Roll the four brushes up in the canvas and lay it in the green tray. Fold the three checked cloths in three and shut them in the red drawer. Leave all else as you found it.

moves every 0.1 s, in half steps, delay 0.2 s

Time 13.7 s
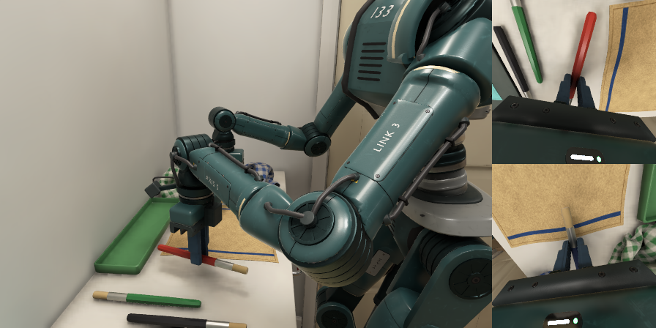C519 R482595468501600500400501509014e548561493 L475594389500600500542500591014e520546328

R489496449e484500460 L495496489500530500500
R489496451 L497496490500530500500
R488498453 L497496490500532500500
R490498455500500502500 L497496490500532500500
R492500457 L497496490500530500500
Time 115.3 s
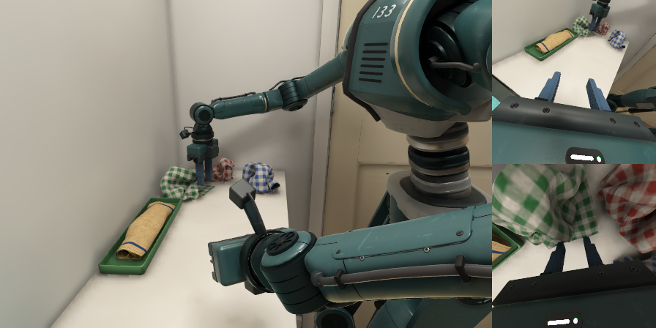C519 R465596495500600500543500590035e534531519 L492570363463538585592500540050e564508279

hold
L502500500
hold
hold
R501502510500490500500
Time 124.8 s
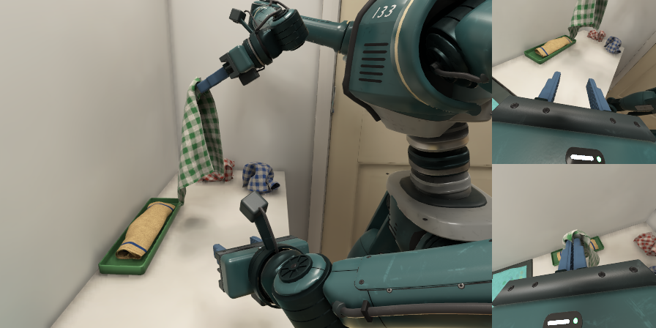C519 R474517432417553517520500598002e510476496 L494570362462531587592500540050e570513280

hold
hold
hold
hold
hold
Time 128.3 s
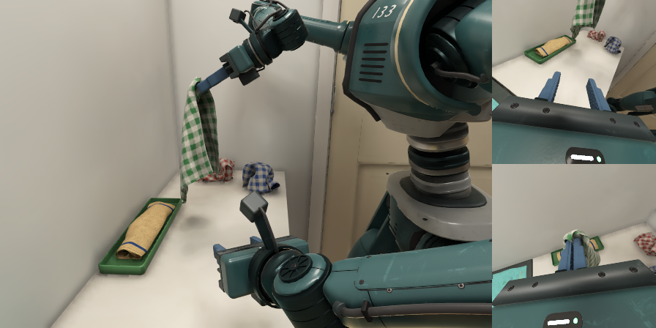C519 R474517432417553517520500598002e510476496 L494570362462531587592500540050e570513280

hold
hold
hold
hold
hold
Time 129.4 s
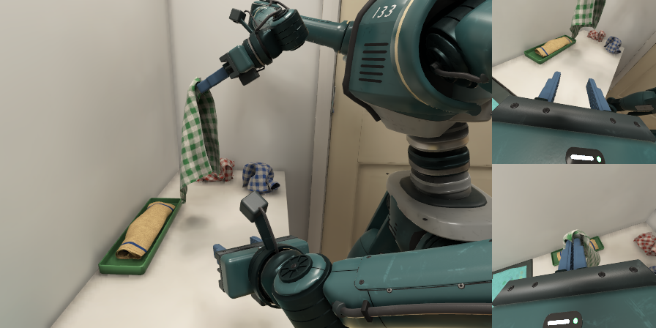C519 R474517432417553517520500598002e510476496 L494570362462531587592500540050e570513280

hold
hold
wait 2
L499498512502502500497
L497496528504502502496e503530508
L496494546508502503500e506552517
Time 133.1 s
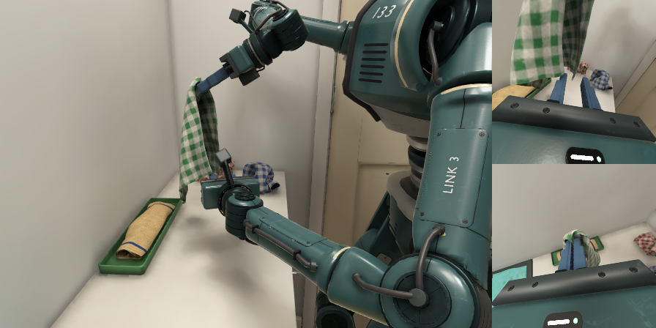C519 R474517432417553517520500598002e510476496 L482564428473503596596500527027e545557316

L497492510
hold
hold
L500500500
hold
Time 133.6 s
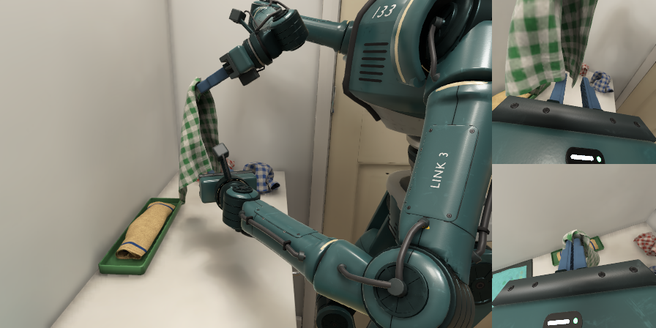C519 R474517432417553517520500598002e510476496 L481562431473504596596500527027e541556317

hold
hold
L500500500500500500492
hold
L500500500500500500492
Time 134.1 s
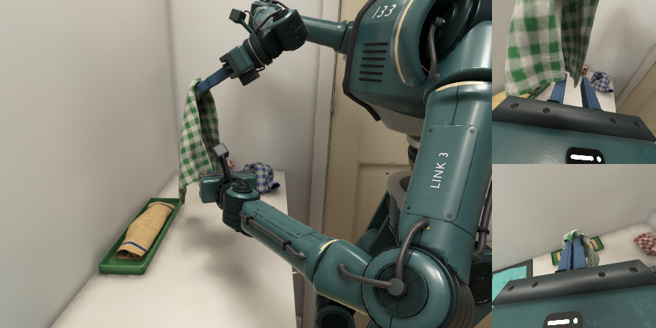C519 R474517432417553517520500598002e510476496 L481562431473504596596500527026e541556317

hold
L500500500500500500494
hold
L500500500500500500497
hold
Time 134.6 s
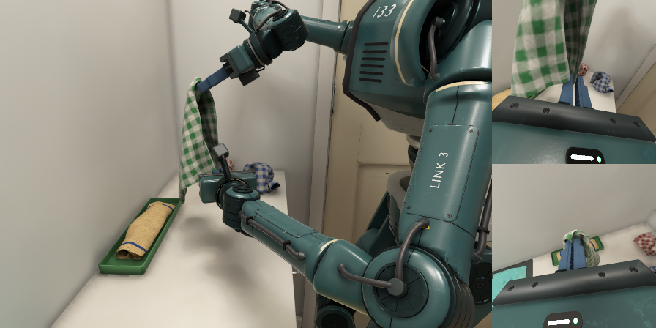C519 R474517432417553517520500598002e510476496 L481562431473504596596500527006e541556317

hold
hold
L500500500500500500497
hold
hold
B497501500
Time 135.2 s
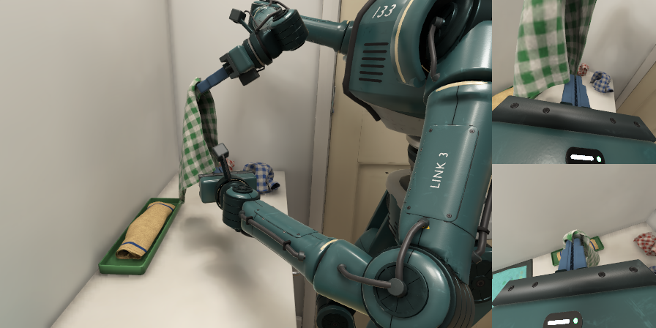C519 R474517432417553517520500598002e510476496 L481562431473504596596500527002e541556317

B486502500
B470505500
B457507500
B451508500
B452508501
B460507501
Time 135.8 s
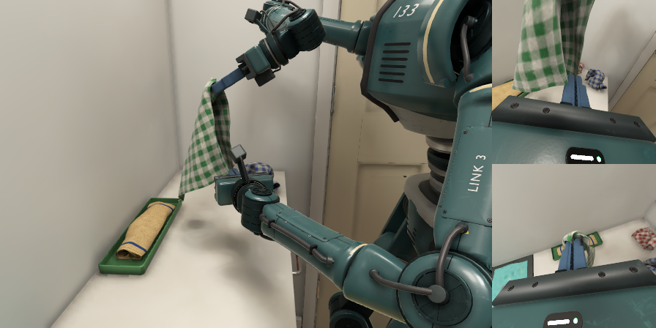C519 R485517429417553517520500598002e521476493 L492562428473504596596500527002e552556314

B473505500
B489502500
hold
hold
hold
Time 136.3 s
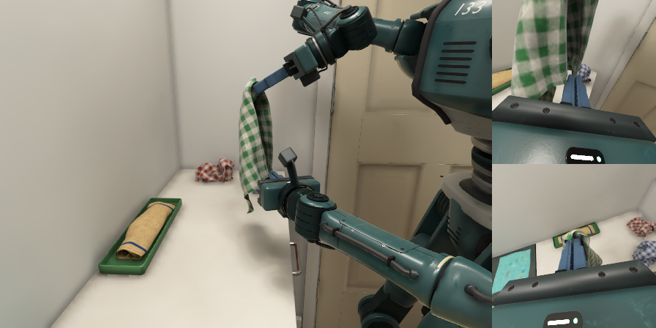C519 R504517423417553517519500598002e539476487 L511562422473503596596500527002e571556309

hold
hold
hold
hold
hold
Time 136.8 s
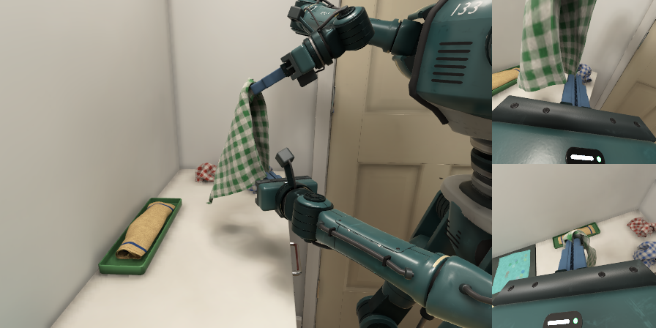C519 R502517424417553516519500598002e539476488 L510562422473504596596500527002e570556309

hold
hold
hold
hold
hold
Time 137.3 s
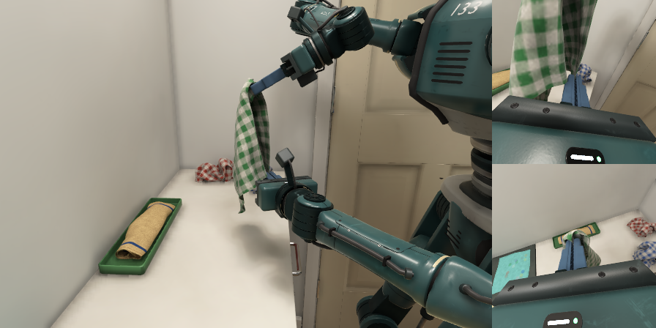C519 R503517424417553516519500598002e539476488 L510562422473504596596500527002e570556309

hold
hold
hold
hold
hold
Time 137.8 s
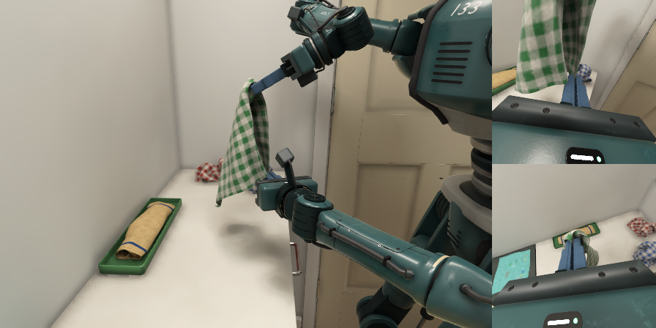C519 R503517424417553516519500598002e539476488 L510562422473504596596500527002e570556309

hold
hold
hold
hold
hold
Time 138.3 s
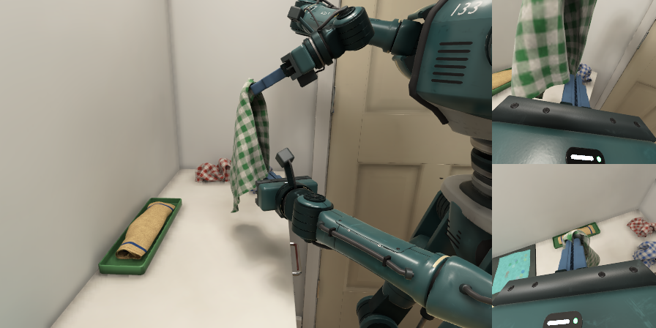C519 R503517424417553516519500598002e539476488 L510562422473504596596500527002e570556309

hold
hold
hold
hold
hold
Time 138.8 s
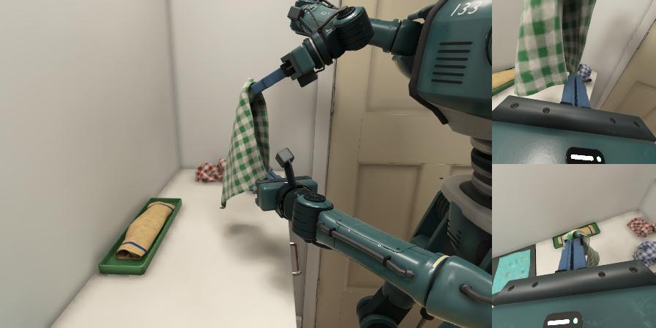C519 R503517424417553516519500598002e539476488 L510562422473504596596500527002e570556309

hold
hold
hold
hold
hold
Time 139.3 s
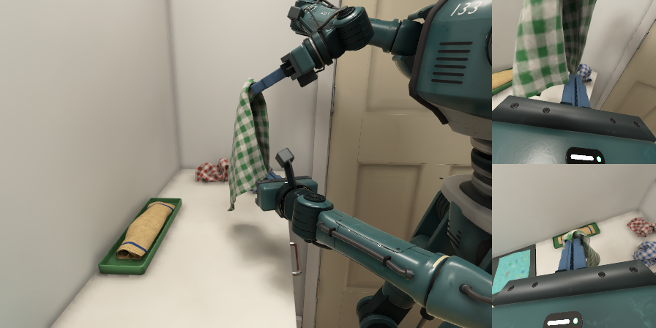C519 R503517424417553516519500598002e539476488 L510562422473504596596500527002e570556309

hold
hold
hold
hold
hold
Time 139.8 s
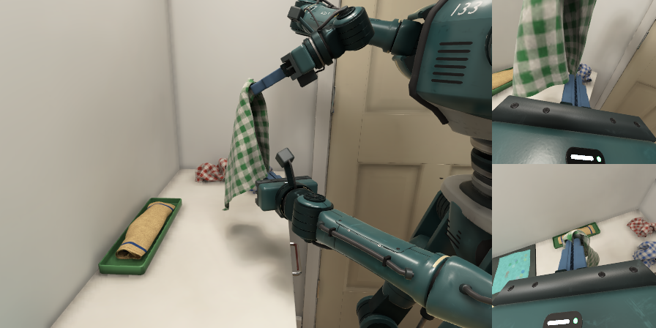C519 R503517424417553516519500598002e539476488 L510562422473504596596500527002e570556309

hold
hold
hold
Le509508507
Le517516514
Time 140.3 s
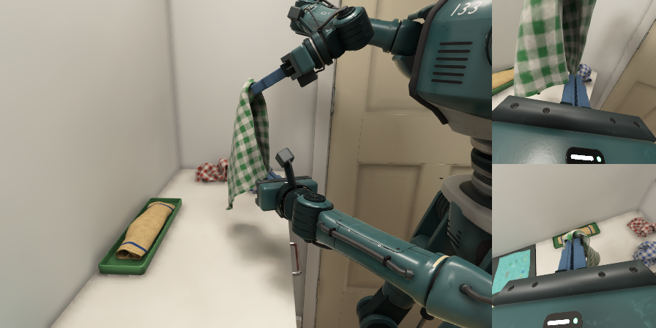C519 R503517424417553516519500598002e539476488 L510562422473504596596500527002e570556309

R500500502502498500500 L500500500498500500500
R500500504504494498500 L498498496494500501500
R501500506509488495500 L497494490488500503500e473470471
R503500510513484493500 L497492486480500504500e454446457
R501500514515480493500 L498492484477498506500e435422450
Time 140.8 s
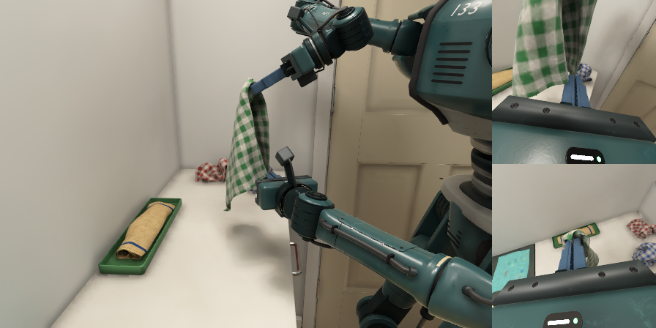C519 R502517424417553516517498598002e539476489 L510562422473505596596501527002e571556309

R501500514517480492500 L496492482477498506500e432412453
R503502514517480492500 L496490480478500504500e451428467
R503502514517480492500 L496488478478500504500e484464480
R502502516517478492500 L496488478474498503500e505492490
R502502516519476490500 L494486477471498505500
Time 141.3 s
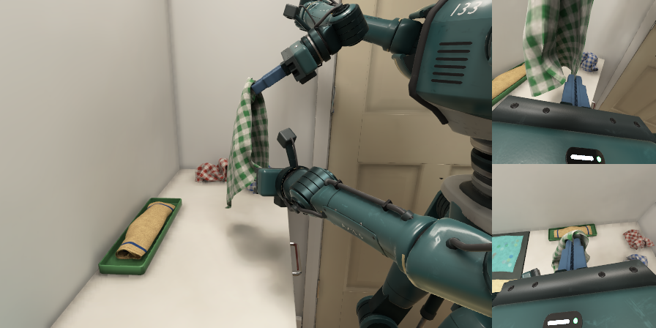C519 R503517427419558509499484599002e543473496 L509560417472523593596511526002e556538298

R502506518519476490500 L494484475471498507500
R502508518519476492500 L492482475473498507500
R504508518519476492500 L492482475473498505500
R504510520519476490500 L494480475473498505500
R504510520519476490500 L494480475473498505500
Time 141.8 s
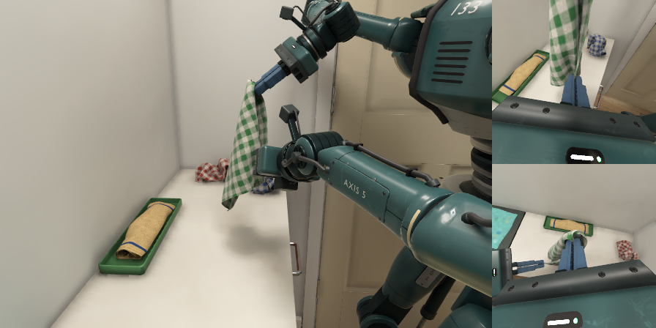C519 R504519432423563501475468591002e549472505 L508555411468545584594523524002e556534296

R504510516521476492500 L494478477471500505500
R505512515521476492500 L494476479471500505500
R503516512519476490500 L494476481473498505500
R503516512519476490500 L494476483473498505500
R505516513519476492500 L493474485471500507500
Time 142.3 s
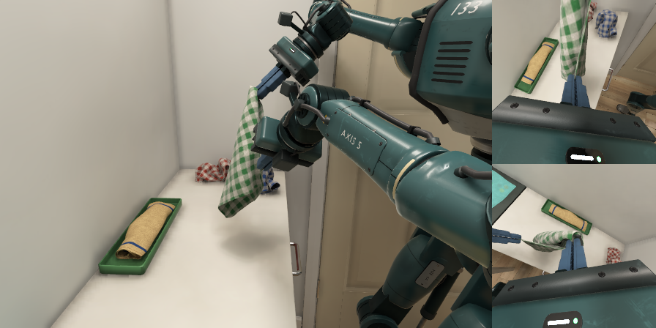C519 R505522437429570496452455575002e555471512 L506550404464563569593533517002e550527296

R505516511519478492500e511492507 L495472485473500507500
R505518509519478490500 L495472485473498505500
R503516508519476490500 L493474485473498505500
R503514508519476490500 L493476485471498505500
R503512508521476492500 L495478487471498505500
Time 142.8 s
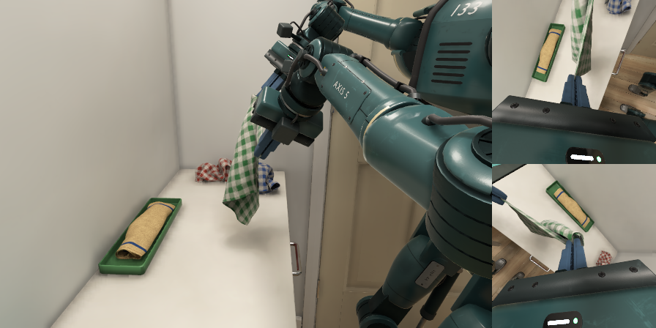C519 R506526439436577494433449554002e558471514 L505542400459577550590542509002e541521301

R503512506521476492500 L495478489471498505500
R502512504519476490500 L495478489473498505500
R502512504519478492500 L495478489473498505500
R501510506519480492500 L495480489475500506500
R502508504515484493500 L497484492482500504500
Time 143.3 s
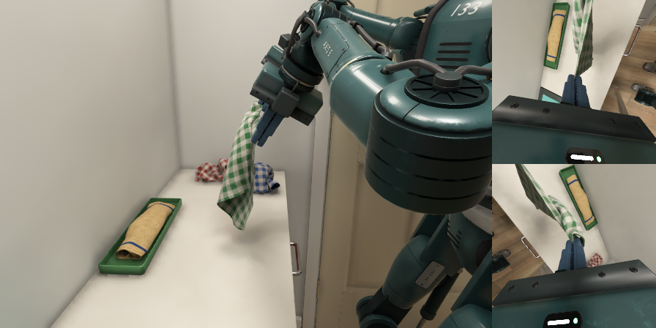C519 R507530441445583494419448526002e558470515 L503536397454585528588548498002e532513309

R502506502508488497500 L498490496488500503500
R502504500504494498500 L498494498492500501500
hold
hold
hold
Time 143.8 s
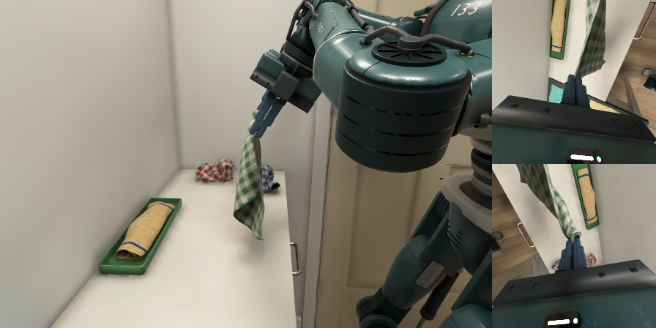C519 R508532442449586497414450510002e558469513 L502532395452586514586550490002e528508315

hold
hold
hold
hold
hold
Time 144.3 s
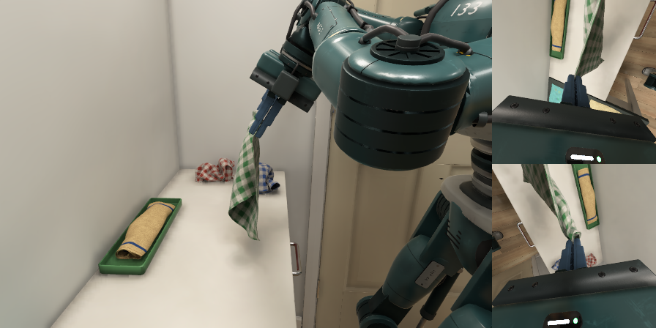C519 R508532442449586497414450510002e558469513 L502532395452586514586550490002e528508315

hold
hold
hold
hold
hold
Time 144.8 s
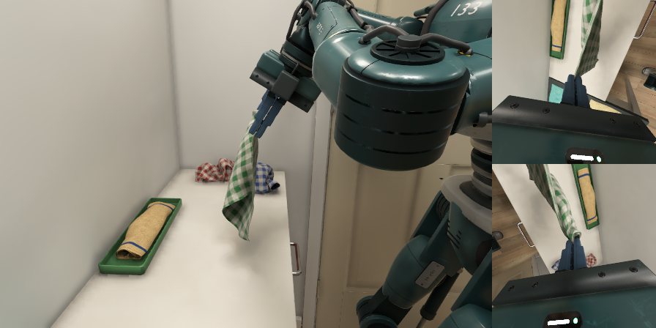C519 R508532442449586497414450510002e558469513 L502532395452586514586550490002e528508315

hold
hold
hold
hold
hold
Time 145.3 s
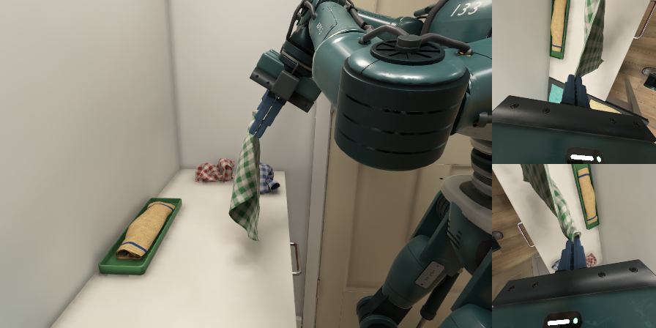C519 R508532442449586497414450510002e558469513 L502532395452586514586550490002e528508315

hold
hold
R502500502 L500500498
R501500506 L501500494
R501500508 L499500492
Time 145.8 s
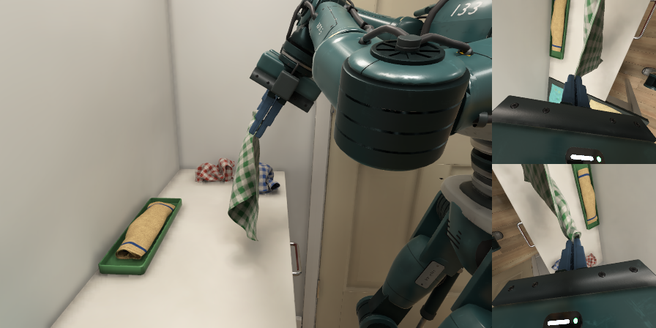C519 R508532442449586497414450510002e558469513 L502532395452586514586550490002e528508315

R501500508 L499500492
R499500506 L499500494
R499500506 L499500494
R501500508 L499500494
R501500508e508494505 L501500494
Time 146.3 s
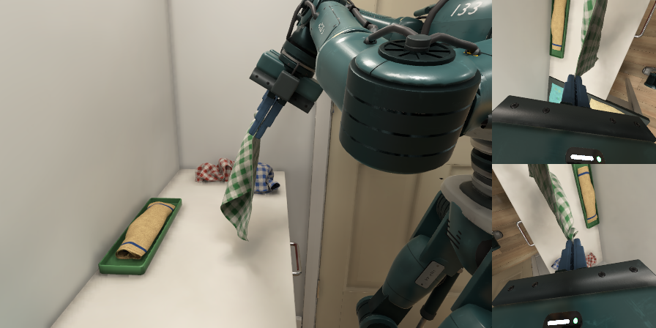C519 R508532444449586497414450510002e559470515 L502532393452586514586550490002e529508313

R501500506 L501500494
R501500506 L499500492
R499500508 L499500492
R499500508 L501500494
R501500506 L501500494
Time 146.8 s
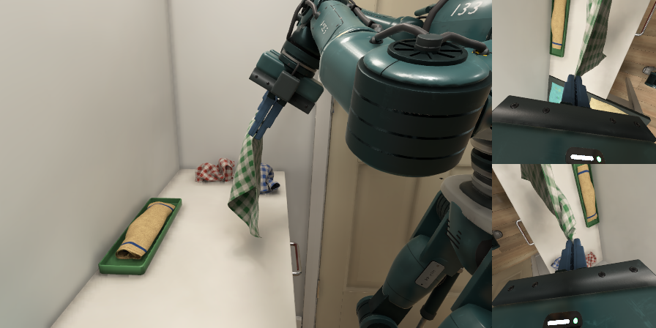C519 R508532445449586497414450510002e560469516 L502532391452586514586550490002e530508311

R501500506 L499500494
L498500496
L500500498
hold
hold
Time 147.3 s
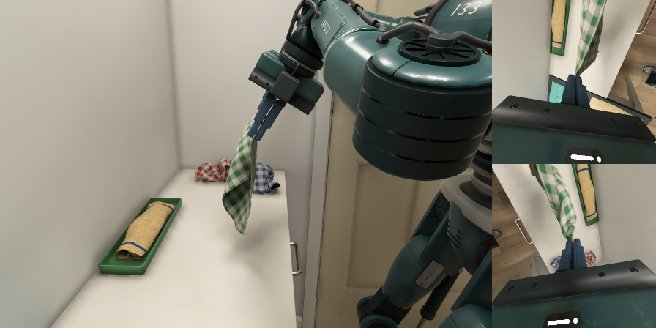C519 R508532447449586497414450510002e562470517 L502532390452586514586550490002e531508310

hold
hold
hold
hold
hold
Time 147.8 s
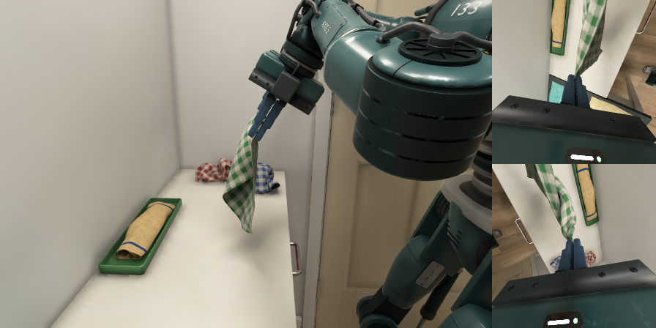C519 R508532447449586497414450510002e562470517 L502532390452586514586550490002e531508310

hold
hold
hold
hold
hold
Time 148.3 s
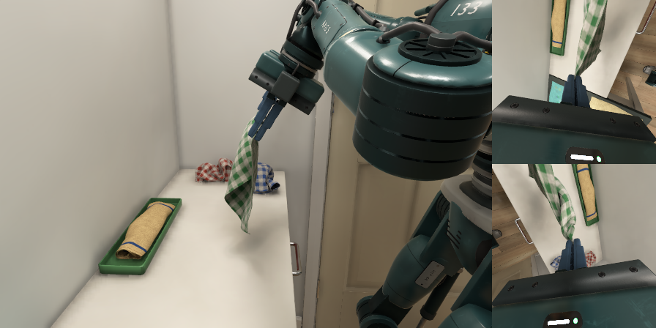C519 R508532447449586497414450510002e562470517 L502532390452586514586550490002e531508310

hold
hold
hold
hold
hold
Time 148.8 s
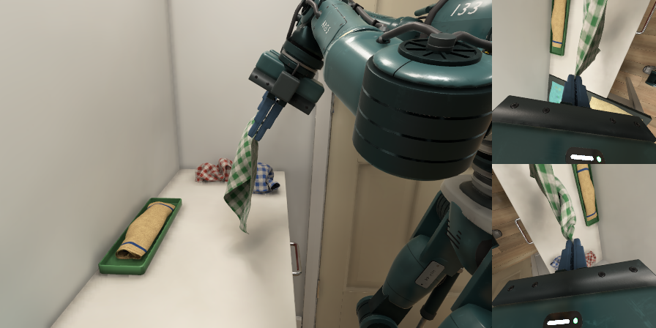C519 R508532447449586497414450510002e562470517 L502532390452586514586550490002e531508310

hold
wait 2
R510500497500500496500 L511500495500500496500
R523502492499500492500 L523502490499500492500
R538502484499500488500 L538502486499500490500
R550504481499500486500 L550504483497500486500
